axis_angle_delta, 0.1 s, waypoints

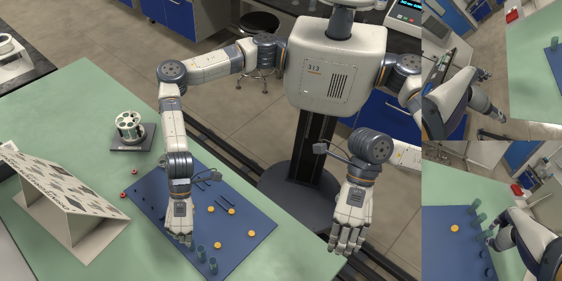R 695 -262 90, 4 2 -100, 94 34 5, 9, tips 15 30 124, 16 64 125, 7 44 67, -10 40 58, -21 40 53. L 608 112 230, 0 0 -100, -100 0 0, 96, tips 15 12 123, 21 -106 124, 4 -106 125, -13 -107 122, -28 -104 102. Base. Camera 1084 14 1008, -61 -28 -74, -37 93 -6

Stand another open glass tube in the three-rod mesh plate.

right position: -1.9 -2.1 3.9; rotation: -0.40 -0.92 -0.02 0.7; gripper: 0.0; thumb: 0.1 1.2 -0.3; index: 0.1 -1.1 -0.3; middle: 0.0 0.0 -0.4; ring: 0.0 0.1 -0.2; little: 0.0 0.1 -0.1
base: 0.0 0.0 0.0
